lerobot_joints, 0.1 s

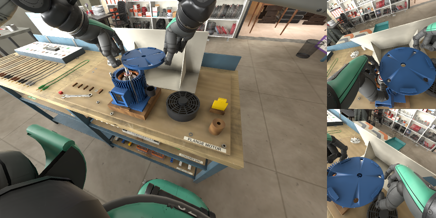R joints 112 13 -84 93 80 -65 70, 479 167 230, -14 31 -94, 93 37 -2, 23, tips 12 22 105, 16 75 108, 7 45 64, -10 42 57, -22 42 52. L joints 133 93 -96 134 83 -82 70, 421 294 235, 10 -29 -95, -92 -38 2, 24, tips 14 -20 106, 16 -74 107, 6 -43 74, -10 -40 66, -21 -39 60. Torso joints 227. Base. Head 21 43. Camera 139 30 412, 58 26 -77, 36 -93 -5
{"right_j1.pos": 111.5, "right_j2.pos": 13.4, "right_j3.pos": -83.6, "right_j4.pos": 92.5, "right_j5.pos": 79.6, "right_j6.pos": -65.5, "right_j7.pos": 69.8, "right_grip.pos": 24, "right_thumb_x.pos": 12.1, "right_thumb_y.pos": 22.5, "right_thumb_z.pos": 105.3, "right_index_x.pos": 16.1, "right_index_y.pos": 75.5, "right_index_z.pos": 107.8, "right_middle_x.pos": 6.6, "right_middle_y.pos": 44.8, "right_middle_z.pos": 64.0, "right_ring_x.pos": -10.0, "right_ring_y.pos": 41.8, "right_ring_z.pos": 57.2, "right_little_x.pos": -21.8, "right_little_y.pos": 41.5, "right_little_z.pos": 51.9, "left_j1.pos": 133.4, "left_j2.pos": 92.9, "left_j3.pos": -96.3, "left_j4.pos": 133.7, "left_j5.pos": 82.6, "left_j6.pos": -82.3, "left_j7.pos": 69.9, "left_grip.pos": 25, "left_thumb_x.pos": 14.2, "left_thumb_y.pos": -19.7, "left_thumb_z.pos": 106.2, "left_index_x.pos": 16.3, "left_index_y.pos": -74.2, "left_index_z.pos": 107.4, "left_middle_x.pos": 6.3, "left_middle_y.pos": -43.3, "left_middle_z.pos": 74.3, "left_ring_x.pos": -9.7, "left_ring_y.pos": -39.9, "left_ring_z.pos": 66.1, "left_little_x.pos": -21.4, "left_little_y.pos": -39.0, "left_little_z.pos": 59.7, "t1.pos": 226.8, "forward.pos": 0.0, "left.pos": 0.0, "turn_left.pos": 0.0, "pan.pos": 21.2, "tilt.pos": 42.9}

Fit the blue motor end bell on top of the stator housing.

{"right_j1.pos": 112.2, "right_j2.pos": 3.8, "right_j3.pos": -83.9, "right_j4.pos": 84.3, "right_j5.pos": 78.9, "right_j6.pos": -64.5, "right_j7.pos": 70.6, "right_grip.pos": 21, "right_thumb_x.pos": 17.1, "right_thumb_y.pos": 22.5, "right_thumb_z.pos": 106.3, "right_index_x.pos": 17.1, "right_index_y.pos": 71.5, "right_index_z.pos": 106.8, "right_middle_x.pos": 6.6, "right_middle_y.pos": 43.8, "right_middle_z.pos": 65.9, "right_ring_x.pos": -9.7, "right_ring_y.pos": 42.5, "right_ring_z.pos": 58.4, "right_little_x.pos": -20.8, "right_little_y.pos": 40.5, "right_little_z.pos": 53.9, "left_j1.pos": 133.6, "left_j2.pos": 97.3, "left_j3.pos": -96.0, "left_j4.pos": 129.9, "left_j5.pos": 83.5, "left_j6.pos": -82.0, "left_j7.pos": 61.3, "left_grip.pos": 9, "left_thumb_x.pos": 23.5, "left_thumb_y.pos": -22.9, "left_thumb_z.pos": 105.8, "left_index_x.pos": 16.2, "left_index_y.pos": -72.5, "left_index_z.pos": 107.0, "left_middle_x.pos": 6.3, "left_middle_y.pos": -42.9, "left_middle_z.pos": 73.5, "left_ring_x.pos": -9.7, "left_ring_y.pos": -39.9, "left_ring_z.pos": 66.2, "left_little_x.pos": -21.2, "left_little_y.pos": -39.0, "left_little_z.pos": 59.7, "t1.pos": 225.6, "forward.pos": -0.1, "left.pos": 0.1, "turn_left.pos": 0.0, "pan.pos": 21.1, "tilt.pos": 42.9}
